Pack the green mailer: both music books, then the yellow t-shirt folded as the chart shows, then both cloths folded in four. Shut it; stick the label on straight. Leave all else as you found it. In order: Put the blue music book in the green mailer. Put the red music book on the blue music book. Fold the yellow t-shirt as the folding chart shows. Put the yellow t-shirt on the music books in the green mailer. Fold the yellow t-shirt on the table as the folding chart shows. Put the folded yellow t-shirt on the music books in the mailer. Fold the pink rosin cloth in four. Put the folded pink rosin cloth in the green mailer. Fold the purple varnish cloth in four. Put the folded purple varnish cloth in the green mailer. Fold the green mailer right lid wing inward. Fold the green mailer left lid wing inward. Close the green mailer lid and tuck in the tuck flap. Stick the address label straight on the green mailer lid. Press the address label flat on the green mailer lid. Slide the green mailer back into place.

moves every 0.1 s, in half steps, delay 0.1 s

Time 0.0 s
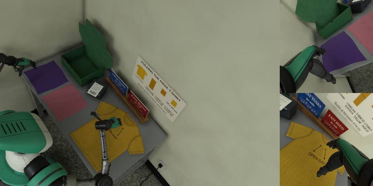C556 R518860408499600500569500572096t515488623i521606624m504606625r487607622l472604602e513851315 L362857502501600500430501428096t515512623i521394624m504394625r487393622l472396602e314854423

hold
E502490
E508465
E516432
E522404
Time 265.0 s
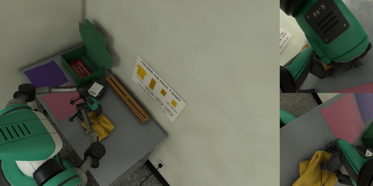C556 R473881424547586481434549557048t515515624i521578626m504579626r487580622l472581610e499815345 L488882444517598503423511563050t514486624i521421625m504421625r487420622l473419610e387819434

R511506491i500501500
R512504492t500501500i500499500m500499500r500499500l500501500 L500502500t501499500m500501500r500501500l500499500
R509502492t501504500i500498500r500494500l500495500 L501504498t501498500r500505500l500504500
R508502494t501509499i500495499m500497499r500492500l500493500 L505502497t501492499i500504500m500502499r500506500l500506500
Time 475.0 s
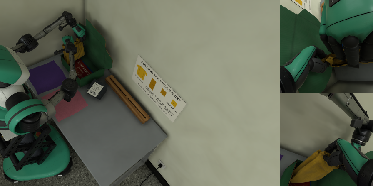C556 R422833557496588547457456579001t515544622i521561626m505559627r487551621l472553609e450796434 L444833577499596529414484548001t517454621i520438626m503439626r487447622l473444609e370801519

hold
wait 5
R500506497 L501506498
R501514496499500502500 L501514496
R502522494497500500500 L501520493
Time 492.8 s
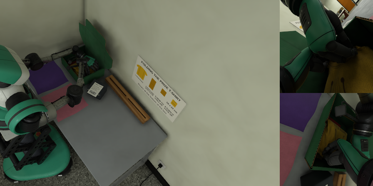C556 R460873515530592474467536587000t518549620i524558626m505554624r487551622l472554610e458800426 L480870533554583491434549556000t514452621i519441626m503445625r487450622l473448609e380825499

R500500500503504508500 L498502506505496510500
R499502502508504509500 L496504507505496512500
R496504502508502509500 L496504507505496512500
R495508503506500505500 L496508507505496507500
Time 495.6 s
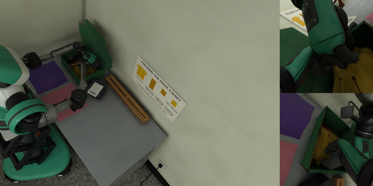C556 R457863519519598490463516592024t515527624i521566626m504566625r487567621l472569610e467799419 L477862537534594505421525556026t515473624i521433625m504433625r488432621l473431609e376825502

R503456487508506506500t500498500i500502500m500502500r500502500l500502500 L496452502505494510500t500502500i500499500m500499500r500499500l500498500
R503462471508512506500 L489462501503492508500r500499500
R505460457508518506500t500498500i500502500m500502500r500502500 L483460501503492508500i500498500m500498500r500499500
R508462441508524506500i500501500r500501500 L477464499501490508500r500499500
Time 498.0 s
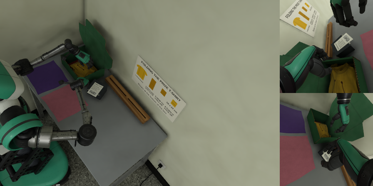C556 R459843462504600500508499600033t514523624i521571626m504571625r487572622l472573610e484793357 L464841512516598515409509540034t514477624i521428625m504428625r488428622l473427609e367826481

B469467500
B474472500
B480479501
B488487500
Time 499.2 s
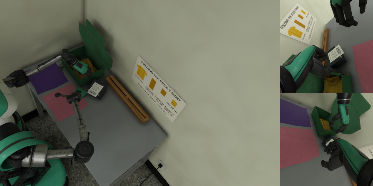C556 R459843444504600500508499600033t514523624i521571626m504571625r487572622l472573610e484793339 L463841494516598515409509540034t514477624i521428625m504428625r488428622l473427609e366826463

hold
hold
R497502497500504500500 L488502498499494502500m500501500
R494508498500508500500 L477504496497488503500m501500500r500501500
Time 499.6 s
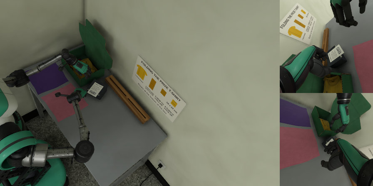C556 R459843445504600500509499600033t514523624i521571626m504571625r487572622l472573610e484793340 L463841494515598515408508539034t514477624i521428625m504428625r488428622l473427609e366826463

R491514498500512503500 L466510497493484505500i500501500m500501500
R490514499500516503500t501500500i500499500r500499500 L459510496492480506500i500499500
R490518499500520503500m500499500 L453514497492476506500t501496500i500502500m500501500
R488522498500522503500m500501500l500499500 L446516496491474508500t501499500i500501500l500501500
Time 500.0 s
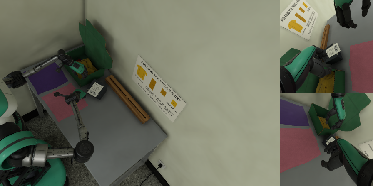C556 R457846444502600500520500598033t515523624i521570626m504571625r487571622l472573610e483796341 L454844494510599512403506525033t515476624i521429625m504429625r488429622l473427609e359831462

R487524497500522503500t500501500m500499500 L441518495489472507500t501497500m500501500
R487524497502524501500t500499500i500499500m500501500 L440518493489470507500t500501500i500499500m500499500r500501500
R486526498500524500500t500504500i500497500m500499500 L440520493491468508500i500501500m500501500
R487528500499524502500t500501500i500499500m500499500r500499500 L440522493491468508500i500499500m500499500
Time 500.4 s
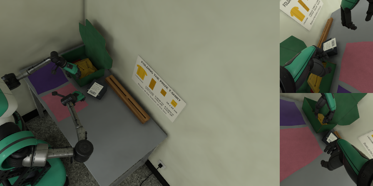C556 R454851444501600500537500593032t515523624i521569626m504571625r487571622l472572610e482800343 L442848492503600506400503503031t515475624i521429625m504429625r488430622l473427609e348836459

R487530500500522503500t500504500i500498500 L444524492492468506500i500501500m500501500
R490530499500522503500t500499500i500501500 L445526490493470505500
R492528501500520500500 L451526490495472503500
R490530502500518500500e492512519 L458528488497472503500
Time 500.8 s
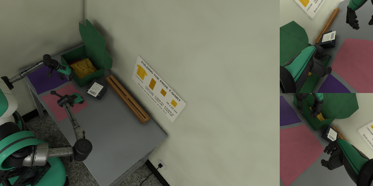C556 R452858444499600500551501586029t515525624i521569626m504570625r487570621l472572610e480804346 L430853490500600501402500481031t515476624i521430625m504430625r488430622l473427609e338841454

R492536503500516500500 L461536488499472502500
R492542503501516498500 L462544486500472500500
R492546503501516498500 L463550484501472498500
R492546503501516498500 L463554484501470498500e460522442
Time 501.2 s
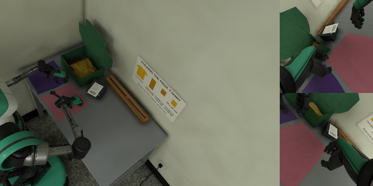C556 R450866445499600500561500580030t515524624i521569626m504570625r487570621l472572610e477808349 L422862487500600500408500461031t515476624i521430625m504430625r488430622l473427609e328845446

R493546502501516498500 L465554486503472500500
R493542502501514498500 L469550487502476501500
R495534503501510498500 L478538489500482500500
R496524502501506498500 L485528493501486498500
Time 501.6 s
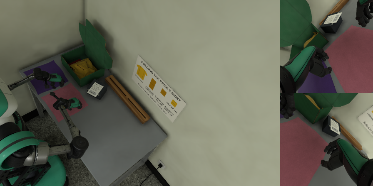C556 R449875445500600501568499573030t515524624i521569626m504570625r487570621l472572610e474813352 L416872484500600501416501446031t515476624i521430625m504430625r488430622l473427609e322848436

R499512502 L491514495
R500504500500502500500
L500500500
hold
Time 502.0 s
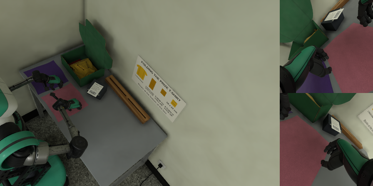C556 R449876445500600501569499572030t515524624i521569626m504570625r487570621l472572610e473814352 L415874484501600501418501443031t515476624i521430625m504430625r488430622l473427609e321848433

hold
R498504499 L500504500
R498508499 L500508500
R500514500 L498514499
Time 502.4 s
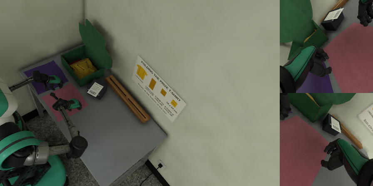C556 R449877445500600501569499572030t515524624i521569626m504570625r487570621l472572610e473815352 L415875484501600501418501443031t515476624i521430625m504430625r488430622l473427609e321848433

R502516501 L498518499
R500520500 L500520500
R500520500e497502503 L500520500
R498520499 L500520500
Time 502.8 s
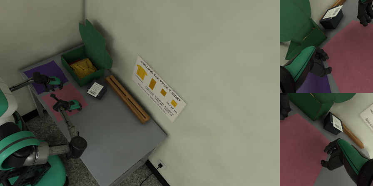C556 R449881445500600501569499572030t515524624i521569626m504570625r487570621l472572610e472816353 L415879484501600501418501443031t515476624i521430625m504430625r488430622l473427609e321848432

R500516500 L500518500
R500514500 L500514500
R500510500 L500508500
L498504499
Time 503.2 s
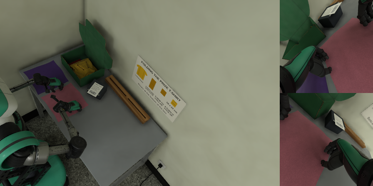C556 R449884445500600501569499572030t515524624i521569626m504570625r487570621l472572610e471817353 L415882484501600501418501443031t515476624i521430625m504430625r488430622l473427609e320849431

hold
L500500500
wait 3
R500502500
R500504500 L500502500
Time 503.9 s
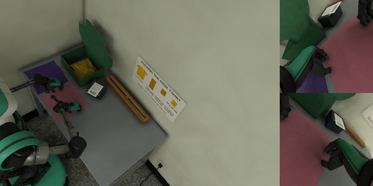C556 R449885445500600501569499572030t515524624i521569626m504570625r487570621l472572610e471817353 L415882484501600501418501443031t515476624i521430625m504430625r488430622l473427609e320849431

R500504500 L500504500
R500504500 L500506500
R500506500 L500506500
R500506500 L498506499
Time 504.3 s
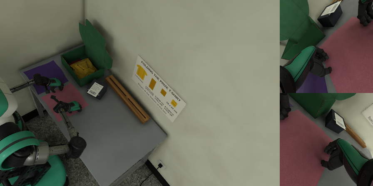C556 R449885446500600501569499572031t515524624i521569626m504570625r487570621l472572610e471817353 L415884484501600501418501443031t515476624i521430625m504430625r488430622l473427609e320849431

Ri500499500r500496500l500495500 Lr500503500l500503500
Rt501509499i500494499m500498500r500494500l500494500 L500502500t500494499i500503500m500502500
Rt502517496i500490498m500496499 Lt500499500i500501500r500502500l500501500
Rt502522494i500488497m500494499l501497500 Lt500496500i500502500m500501500l500501500
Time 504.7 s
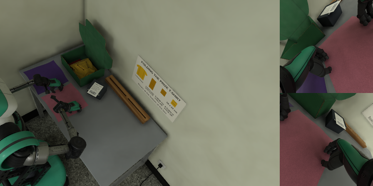C556 R449886446500600501569499572020t516531623i521564625m504568625r487565622l472567610e471817353 L415884484501600501418501443026t515473624i521432625m504432625r488433622l473430609e320849431

Rt501515496m500495499r500497500l501497500 Lt501489498i500506499m500503499
Rt500503500i500497500r500496500l500496500 L500502500t500499500i500501500m500501500r500502500l500503500
R498504499t499496502i500500501r500496500l500496500 L500504500t500497500i500503500m500502500r500506500l500506500
Rt499494503i500501501m500499501r500497500 L500506500t499506502i500498501m500500501r500499500l499500500
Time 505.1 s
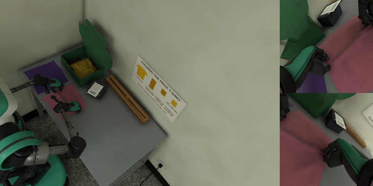C556 R449886446500600501570499572005t516541621i521558624m504563624r487560622l472562610e471818353 L415884484501600502418502443019t515468623i521435625m504434625r488436622l473434610e320849431

Rt499494502r500497500l500497500 L500506500t500505501r500498500
Rt499495502 Lt500506501i500497500m500499500l500497500
R500506500t500496501i500502501r500499500 Lt500501500i500501500m500501500r500504500l500504500
Rt500494502i500504501m500501501r500503500l500502500 Lt500496499i500503499r500507500l500506500
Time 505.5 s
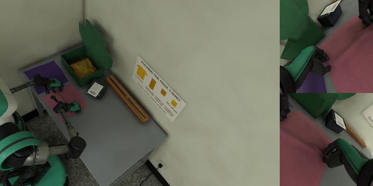C556 R449886446500600502569499572008t516538622i521558624m504563624r487558622l472560610e471818353 L415884484501600502418502443020t515469624i521435625m504434625r488434622l472432610e320849431

Rt500493502i500505501r500506500l500506500 Lt501491498i500505499m500502499
Rt499492502i500506501m500502501r500506500l500507500 Lt501491498m500502499
R500506497t499495502i500502501m500499501r500502500l500502499 Lt501487496i500506498m500503499
Rt500499500i500499500m500501500r500495500l500495499 Lt501485495i500508498m500505499l500501500
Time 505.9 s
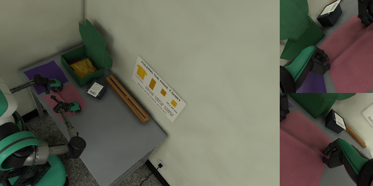C556 R449886446500600501569499572013t515535623i521562625m504563625r487564622l472566609e471818353 L415885484501600502418502443007t516460621i521440624m504437624r488440622l472437610e320849431

R500506497t500504499i500496499m500499500l500494500 Lr500501500l500502500
Rt500505499i500496499r500495500 L498504499t500495498r500502500
R500504500l500498500 Lt499515505i500495502m500498502r500498500l500498500
R500500500m500499500 L500500500500500500500i500494503
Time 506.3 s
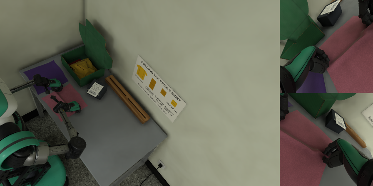C556 R449886445500600501569499572006t515539622i521558624m504562624r487558622l472560609e471818353 L415885484501600502418502443000t516455620i521443623m504441624r488441622l472438610e320849431

Li500493503r500497500
Rt500501500i500499500m500499500r500499500l500499500 Lt500507501i500493502m500498501
Lt500505501
Rt500502500m500499500 Lt499505501
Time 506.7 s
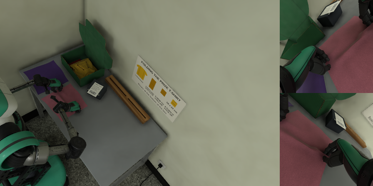C556 R449886445500600501569499572004t515540623i521557624m504561624r487557622l472559609e471818353 L415884484501600502418502443013t515467624i521439625m504438625r488438622l472436610e320849431

Rt500501500r500499500l500499500 Li500495501
Rt501500500 Lt499504501
R502498501t501505498i500497499m500498500r500499500l500499500 L500502500t500498501i500503501m500504500r500505500l500505500
R502494501t502515494i500491497m500495499 L500498500i500504500m500505500l500506500
R502488501t503525487i499486494m500492497 L500490503t500496500i500506500m500505500r500505500l500506500
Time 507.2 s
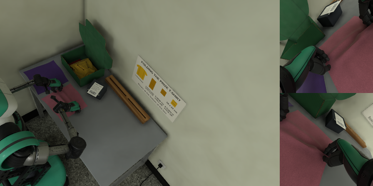C556 R449885445500600501569499572000t516543622i521556624m504558624r487556622l472558609e471817353 L415884484501600502418502443009t515466625i521441626m504442625r488442622l472441610e320849431

R503484500t503525487i499486494r500499500l500499500 L500482503t500495500i500507500m500505500r500505500l500506500
R504480501i499485494m501494497 L503476503t500495500i500506500m500505500r500505500l500506500
R504478501 L504474501t500495500i500507499m500505500r500505500l500506500
R505474504501500498500m501494498r500499500l500499500 L505472504t500495500i500507499m500505500r500505500l501506499
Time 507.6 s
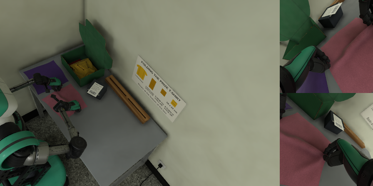C556 R450881446500600501569499572000t516544622i521557624m504557624r487555622l472557609e472816352 L416879484501600502418502443000t515460625i521448626m504448625r488448622l472448610e321849432

R506470505t503524488i499484494 L506470505501500498500t500496499i500503499m500501500r500502500l501500499
R508468506503500497500r500499500l500499500 L508468506503500497500t502482493i499510496m500504498
R506470505503500497500m500493497r500499500 L508470506504500495500t502480492m500504497
R505478504503500497500t503524487i498483493r500498500l500498500 L505478504t503480492i499509496m500505498
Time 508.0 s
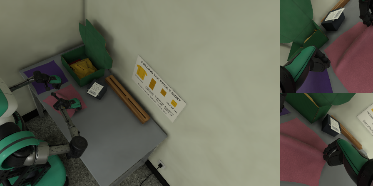C556 R451875447502600503569496572000t516545622i522557625m504557624r487554622l472556609e473814352 L417874486503600503418504443000t514458624i521451625m504450624r488449622l473447609e322848434

Rt503524487m500493497 L502490501t502488495i500504498m500502499
Ri499482493 Lt502495498i501500499m501500500
R500500500 Lt501498499i501498500m500499500
Rt504525487
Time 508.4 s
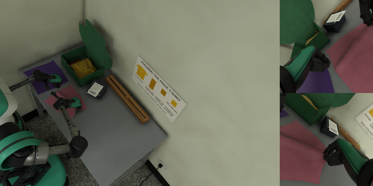C556 R451874447503600503569496572000t516545622i522557625m503556624r487552622l472554609e473814352 L417873486503600504418505443000t514460624i522451625m504450625r488449622l473447609e322848434

Rm501493497
Rr500499500 Lt501495498i500499500m500501500
Ri496482492l500499500
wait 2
Ri501480492
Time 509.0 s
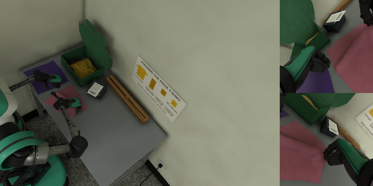C556 R451874447503600503569496572000t514546622i518558625m503555624r487551622l472553609e473814352 L417873486503600504418505443000t514460624i521451625m504450625r488449622l473447609e322848434

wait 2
Rt505525487
R498502499 Lt500496499i501495501m501500500
R500510497 L501500498t500500499i501493501m500497500r500497500l499498501
R500518494e501500498 L501500496t500504500i501492501m500494501r500495500l499495501
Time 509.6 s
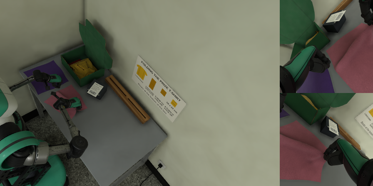C556 R451874447503600503569496572000t514546622i517558626m503555624r487551622l472553609e473814352 L417873486503600504418505443000t514460624i522450625m504450625r488449622l473447609e322848434

R501526493499500502500t505525486m501493497 L500502494499500502500t500508500i501490501m500492500r500492500l500494500
R501528493497500503500 L499502492497500503500t500505500i500492500m500495500r500496500
R501532493 L499502492t501506500i500490500m500494500r500494500l500494500
R501530493499500502500 L499504492499500502500t501503500i499495499
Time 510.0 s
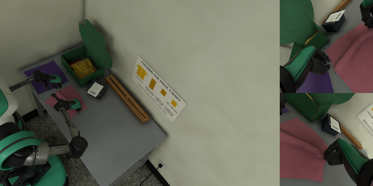C556 R451880446501600502570497572000t514546622i517558626m503555624r487551622l472553609e473816352 L417873485502600503418503443009t514466624i522442626m504443625r488442622l473441609e323849434

R500526494499500502500 L498504493499500502500t501505500i499495499m500494500r500494500l500494500
R500518494499500502500t505523488i503481492m501493498 L498504493499500502500i500497499m500495500r500495500l500495500
R498512496t503512495i503487495m501496499r500502500l500502500 L500502494t500504501i500496500m500495500r500495500l500495500
R500506497t501495501i502498499m501502501r500508500l500507500 L500504494t500504501i500496500m500495500r500495500l500495500
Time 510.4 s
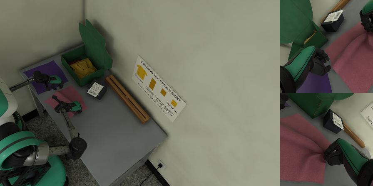C556 R451885445500600501570499572000t515546622i520558626m503555625r487551622l472553609e472817351 L417874483501600502418502443020t515471624i521436625m504436625r488436622l473434609e322849433

R501504498t499488502i500502499m500505500l499508500 L500502494l500496500
Rt499487502i500502499m500505500r500507500l500507500 L500502494t501504500i500496500m500496500r500496500l500496500
Rt499484502i500507500m500507500r500507500l500507500 L500502497r500497500l500497500
Ri500504500m500504500r500504500 L500504497t500504500i500496500m500497500r500497500l500496500
